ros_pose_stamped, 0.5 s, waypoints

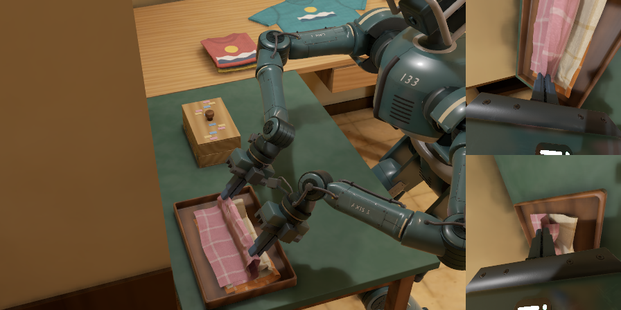R 577 55 64, 63 0 -77, -77 -1 -63, 2. L 568 255 68, 64 0 -77, -77 0 -64, 2. Base. Camera 835 1088 1062, -20 -75 -63, -96 28 -3
right_pose: {position: {x: 0.5767, y: 0.0554, z: 0.0640}, orientation: {x: -0.671, y: 0.661, z: -0.239, w: 0.237}}
right_gripper: {position: 0.0021}
left_pose: {position: {x: 0.5681, y: 0.2548, z: 0.0682}, orientation: {x: -0.666, y: 0.664, z: -0.241, w: 0.241}}
left_gripper: {position: 0.0018}
base: {forward: 0.0000, left: 0.0000, turn_left: 0.000}

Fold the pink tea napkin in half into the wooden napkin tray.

right_pose: {position: {x: 0.5625, y: 0.0551, z: 0.0584}, orientation: {x: -0.669, y: 0.660, z: -0.241, w: 0.241}}
right_gripper: {position: 0.0000}
left_pose: {position: {x: 0.5531, y: 0.2549, z: 0.0587}, orientation: {x: -0.664, y: 0.662, z: -0.247, w: 0.246}}
left_gripper: {position: 0.0000}
base: {forward: 0.0000, left: -0.0002, turn_left: 0.000}
